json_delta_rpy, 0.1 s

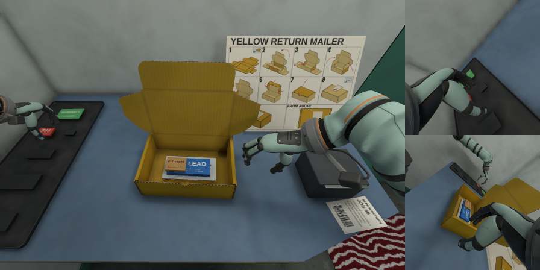R 427 -129 929, 4 13 -99, 34 93 14, 45, tips 12 11 104, 17 68 106, 4 68 105. L 579 453 887, -1 -1 -100, -100 1 1, 50, tips 12 -8 105, 17 -71 105, 3 -71 105. Base. Head 0 35. Camera 196 1 1284, 67 0 -74, 0 -100 0

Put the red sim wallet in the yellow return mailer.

{"right": {"grip": 0.55}, "left": {"position": {"x": 12.3, "y": 18.5, "z": -3.9}}}
